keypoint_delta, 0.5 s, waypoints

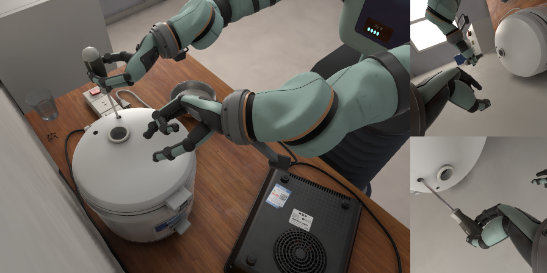R -191 385 436, -99 12 11, -10 9 -99, 23, tips 14 20 104, 20 57 105, 5 56 105. L -66 351 248, -81 47 -36, 41 0 -91, 15, tips 13 -20 104, 13 -59 105, 5 -37 62. Camera 778, 1 80 59, 100 -1 0

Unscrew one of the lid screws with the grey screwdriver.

R453506412597488628563488677t503516496i499492498m500493498 L500500499498501504502501496t500500500i500500500m500500500
